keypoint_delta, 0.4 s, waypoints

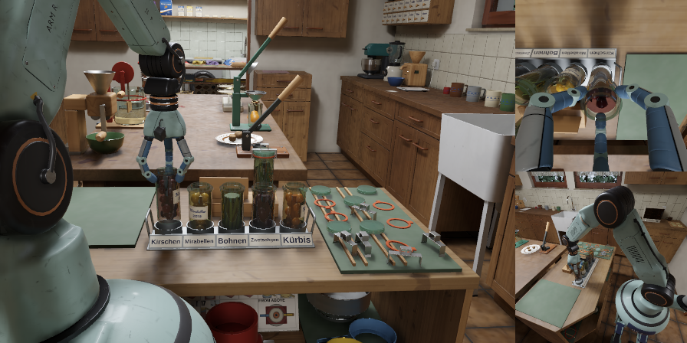R -196 309 928, 0 100 1, -91 0 42, 48, tips 0 -32 146, 28 15 146, -29 16 146. Base. Camera 465, 1 30 95, 100 -3 0

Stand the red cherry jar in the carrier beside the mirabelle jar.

R502514501483500507511498495t500514496i483490493m519489493 B500500500
